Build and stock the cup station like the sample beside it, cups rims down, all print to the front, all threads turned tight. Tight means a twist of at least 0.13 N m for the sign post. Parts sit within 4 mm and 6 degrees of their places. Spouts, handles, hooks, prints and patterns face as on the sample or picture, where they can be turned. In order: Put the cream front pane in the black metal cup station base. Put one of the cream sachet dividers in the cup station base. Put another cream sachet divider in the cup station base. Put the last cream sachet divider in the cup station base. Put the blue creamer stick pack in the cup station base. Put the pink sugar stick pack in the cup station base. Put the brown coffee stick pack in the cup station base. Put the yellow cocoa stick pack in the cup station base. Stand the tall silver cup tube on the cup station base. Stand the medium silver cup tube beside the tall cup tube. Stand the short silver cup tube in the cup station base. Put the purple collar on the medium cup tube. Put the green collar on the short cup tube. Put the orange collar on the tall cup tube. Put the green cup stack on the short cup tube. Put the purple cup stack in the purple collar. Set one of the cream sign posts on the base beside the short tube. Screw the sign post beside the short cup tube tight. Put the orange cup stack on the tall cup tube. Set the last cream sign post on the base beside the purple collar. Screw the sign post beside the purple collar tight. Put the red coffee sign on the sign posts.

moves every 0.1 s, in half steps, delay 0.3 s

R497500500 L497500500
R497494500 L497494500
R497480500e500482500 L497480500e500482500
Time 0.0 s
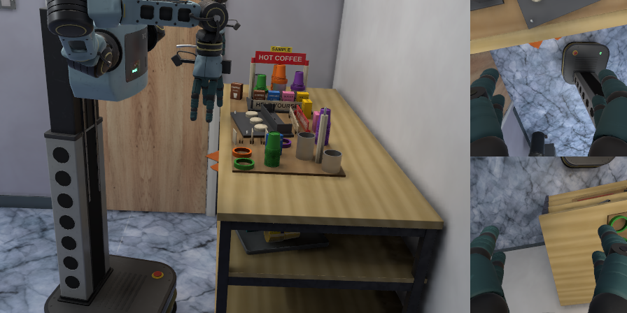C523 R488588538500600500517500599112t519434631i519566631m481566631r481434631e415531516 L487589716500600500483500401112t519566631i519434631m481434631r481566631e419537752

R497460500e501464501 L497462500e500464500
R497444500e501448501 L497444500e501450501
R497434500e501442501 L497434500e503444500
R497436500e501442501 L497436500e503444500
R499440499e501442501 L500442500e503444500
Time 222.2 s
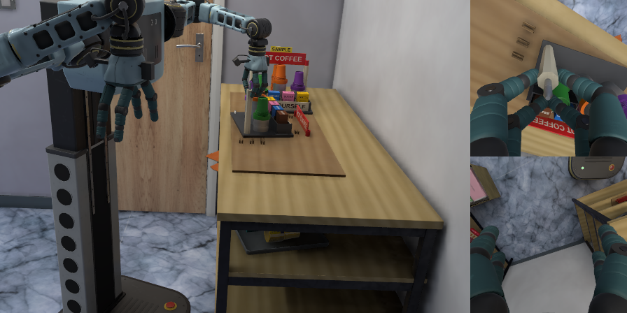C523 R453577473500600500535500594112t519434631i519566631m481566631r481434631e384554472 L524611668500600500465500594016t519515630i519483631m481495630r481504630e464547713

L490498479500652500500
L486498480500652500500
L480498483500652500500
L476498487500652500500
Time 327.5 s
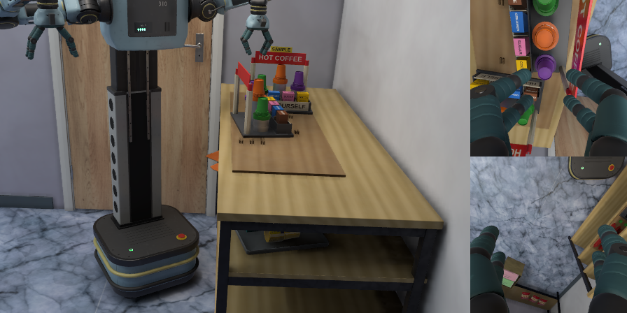C523 R364577626500600500586500551112t519434631i519566631m481566631r481434631e310555669 L528579713500600498402500482039t519528631i519472631m481472631r481528631e534541790

L510506521
L503504511503500500500
hold
hold
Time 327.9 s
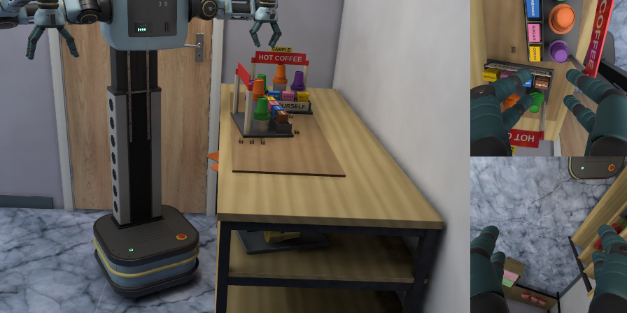C523 R364577626500600500586500551112t519434631i519566631m481566631r481434631e310555669 L534576722500600499402499482039t519528631i519472631m481472631r481528631e534556791

hold
hold
hold
hold
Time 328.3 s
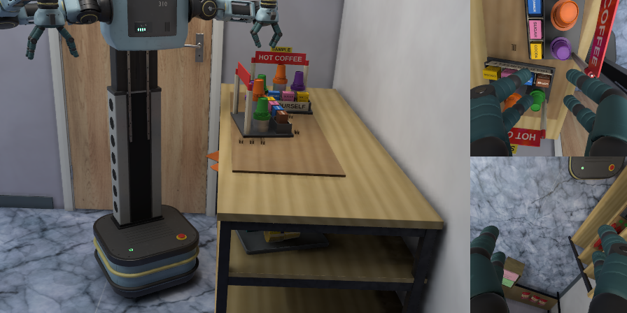C523 R364577626500600500586500551112t519434631i519566631m481566631r481434631e310555669 L534577722500600500402500482039t519528631i519472631m481472631r481528631e534556791

hold
hold
hold
hold
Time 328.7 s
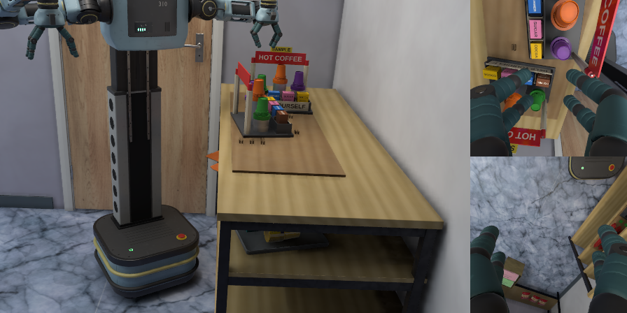C523 R364577626500600500586500551112t519434631i519566631m481566631r481434631e310555669 L534577722500600500402500482039t519528631i519472631m481472631r481528631e534556791

hold
hold
hold
hold
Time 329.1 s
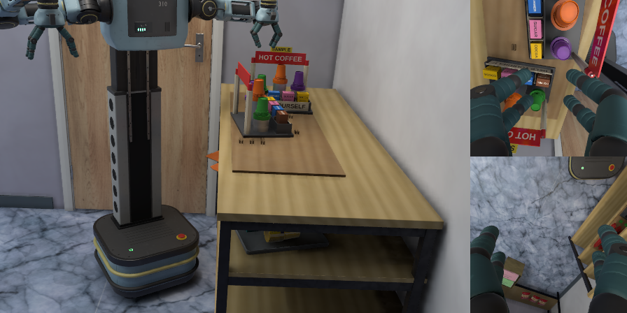C523 R364577626500600500586500551112t519434631i519566631m481566631r481434631e310555669 L534577722500600500402500482039t519528631i519472631m481472631r481528631e534556791

done
